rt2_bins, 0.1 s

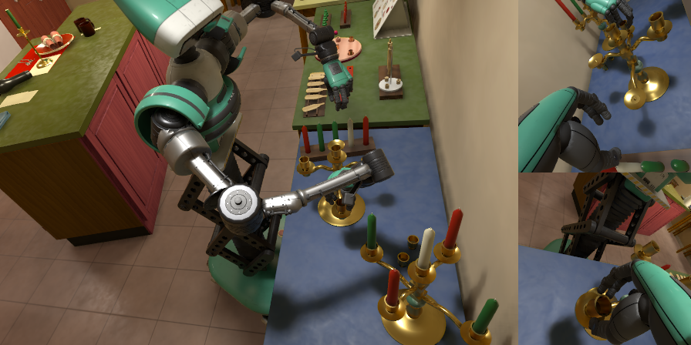R 428 -212 202, 1 2 -100, -87 50 1, 35, tips 16 21 125, 23 72 125, 6 72 125, -10 40 66, -21 39 60. L 399 166 274, 0 1 -100, -49 87 1, 42, tips 16 -18 124, 23 -75 125, 6 -75 125, -10 -40 66, -21 -39 60. Base. Camera 503 -861 1022, -29 65 -70, 96 20 -22

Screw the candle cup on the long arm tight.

0 128 128 128 128 128 124 215 127 131 128 128 124 128 128 125 128 128 128 128 128 128 128 128 128 128 128 128 128 143 128 128 128 128 128 128 128 128 128 128 128 128 128 128 128 128 128 128
